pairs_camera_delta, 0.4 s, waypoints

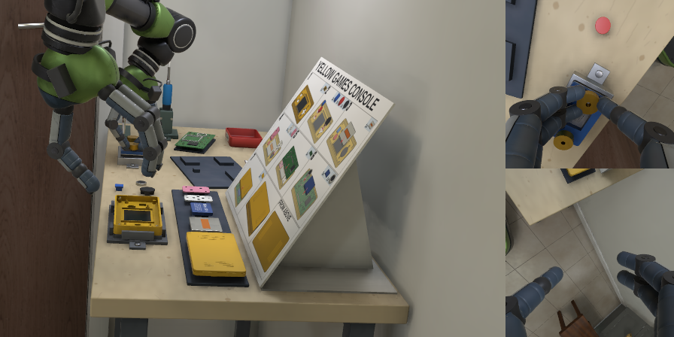R -149 2 922, 36 90 25, 91 -29 -30, 59, tips 0 -38 145, 12 38 147, -12 38 147. L -238 -52 1645, -8 96 26, -84 7 -53, 13, tips 0 16 144, 12 -14 146, -12 -14 146. Base. Camera 443, 9 -96 -26

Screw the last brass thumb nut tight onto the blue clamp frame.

R: position x=+0 y=+0 z=+0 grip=+1 thumb thumb_x=+0 thumb_y=+0 thumb_z=+0 index index_x=+0 index_y=+1 index_z=+0 middle middle_x=+0 middle_y=+1 middle_z=+0 | L: position x=-1 y=-1 z=+0 rotation rx=-2.5 ry=+25.7 rz=+7.5 grip=-13 thumb thumb_x=+0 thumb_y=-1 thumb_z=+0 index index_x=+0 index_y=+1 index_z=+0 middle middle_x=+0 middle_y=+1 middle_z=+0 | base forward=+0 left=+0 turn_left=+0.0
